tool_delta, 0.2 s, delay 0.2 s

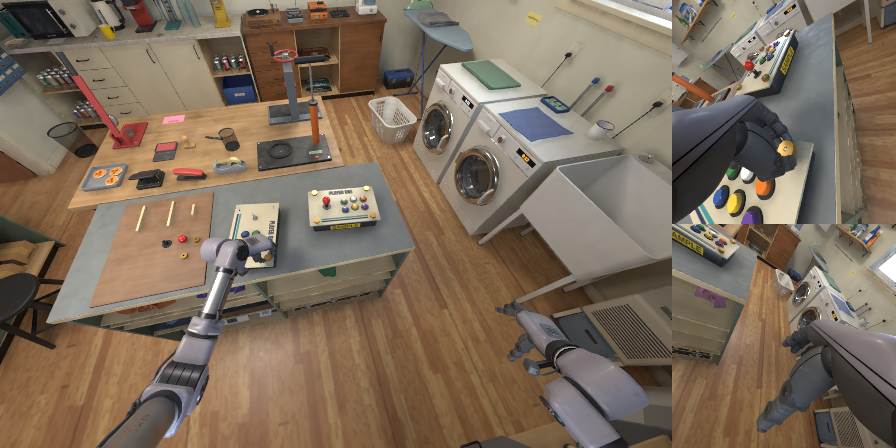R 459 661 81, 0 100 0, 20 0 98, 96, tips 15 -12 123, 26 105 124, 5 106 125, -16 106 122, -40 102 103. L -260 782 353, -1 100 1, -69 0 -73, 17, tips 15 -31 124, 22 -64 125, 5 -62 125, -12 -42 56, -28 -40 52. Base. Head 11 57. Camera 855, 0 84 54, 100 0 0

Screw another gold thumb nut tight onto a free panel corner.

R499500500 L500500500501501600485t503475490i499513495m500513494r500500500l500500500 E499500
